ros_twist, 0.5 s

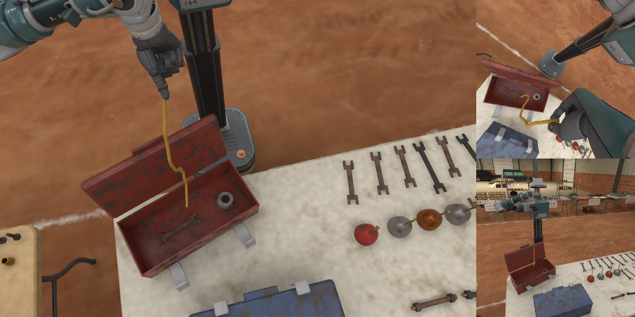R 438 -120 1391, 66 6 -75, -75 10 -65, 0, tips 14 39 125, 16 56 127, 6 45 63, -10 43 56, -22 42 51. Camera 847 -57 1959, -38 8 -92, 23 97 -1

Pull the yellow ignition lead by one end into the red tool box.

twist: {linear: {x: 0.035, y: 0.099, z: -0.048}, angular: {x: 0.24, y: 0.02, z: 0.00}}
gripper: {position: 0.000}
thumb: {thumb_x: 0.000, thumb_y: 0.000, thumb_z: 0.000}
index: {index_x: 0.000, index_y: 0.000, index_z: 0.000}
middle: {middle_x: 0.000, middle_y: 0.000, middle_z: 0.000}
ring: {ring_x: 0.000, ring_y: 0.000, ring_z: 0.000}
little: {little_x: 0.000, little_y: 0.000, little_z: 0.000}
